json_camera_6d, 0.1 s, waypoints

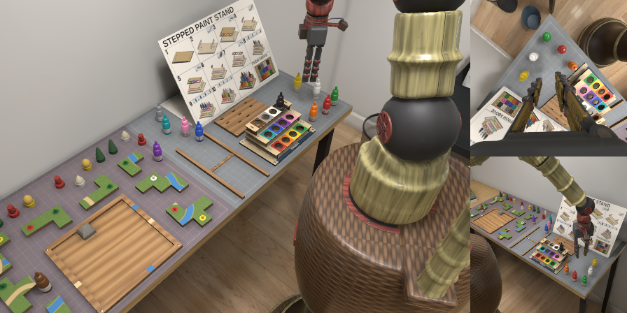R 236 -271 1354, -1 70 72, 5 72 -70, 31. Base. Camera 1722, 0 -69 -72
{"arm": {"position": [0.236, -0.271, 1.354], "rotation": [0.999, -0.031, 0.040, 0.050, 0.716, -0.696], "gripper": 0.031}, "base": [0.000, 0.000, 0.000]}

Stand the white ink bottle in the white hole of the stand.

{"arm": {"position": [0.278, -0.287, 1.397], "rotation": [0.999, -0.035, 0.035, 0.050, 0.722, -0.690], "gripper": 0.031}, "base": [0.000, 0.000, 0.000]}
